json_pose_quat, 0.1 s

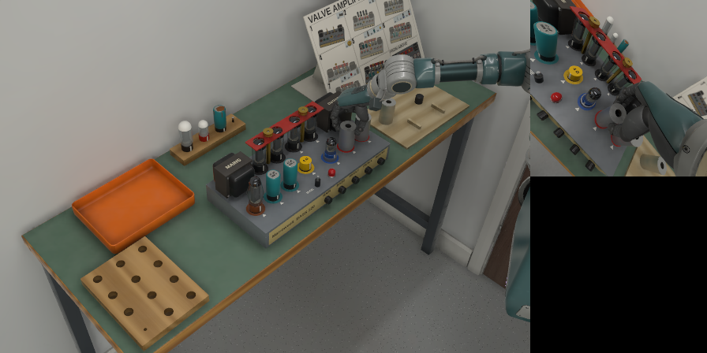R 517 -428 125, 1 0 -100, 99 -13 1, 34, tips 15 22 124, 24 71 125, 7 70 125, -10 43 56, -22 42 51. Base. Camera 267 808 1175, 26 -66 -70, -93 -36 0
{"arm": {"position": [0.517, -0.428, 0.125], "rotation": [0.003, 0.752, 0.659, 0.003], "gripper": 0.034, "thumb": [0.015, 0.022, 0.124], "index": [0.024, 0.071, 0.125], "middle": [0.007, 0.070, 0.125], "ring": [-0.010, 0.043, 0.056], "little": [-0.022, 0.042, 0.051]}, "base": [0.000, 0.000, 0.000]}

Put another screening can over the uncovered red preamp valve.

{"arm": {"position": [0.516, -0.428, 0.122], "rotation": [0.004, 0.752, 0.659, 0.003], "gripper": 0.019, "thumb": [0.017, 0.042, 0.119], "index": [0.023, 0.060, 0.123], "middle": [0.007, 0.062, 0.123], "little": [-0.021, 0.042, 0.050]}}
